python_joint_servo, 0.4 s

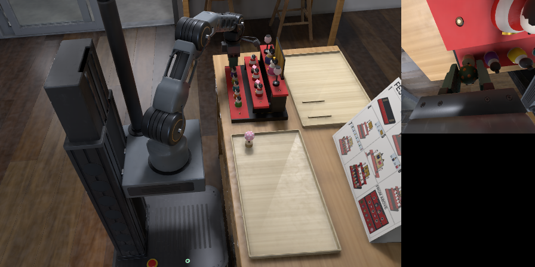R joints -59 42 74 0 62 61, 351 477 67, 1 2 -100, -4 -100 -2, 35. Torso joints 349. Base. Camera 175 -831 962, 0 70 -72, 100 -6 -6
arm.servo_j([-1.023, 0.734, 1.295, 0.000, 1.090, 1.058])
arm.gripper.move(0.035)
torso.move(0.349)
base.move(0.000, 0.000, 0.000)

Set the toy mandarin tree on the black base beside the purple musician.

arm.servo_j([-1.023, 0.735, 1.296, -0.001, 1.088, 1.058])
arm.gripper.move(0.050)
